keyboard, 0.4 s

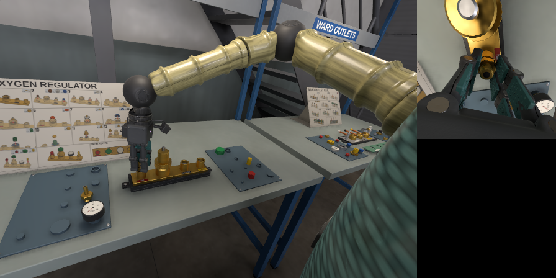R -168 372 510, -1 100 -1, 1 -1 -100, 25. Camera 1334, 6 45 89, 99 -14 0

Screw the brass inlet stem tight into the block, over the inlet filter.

> e42 x12
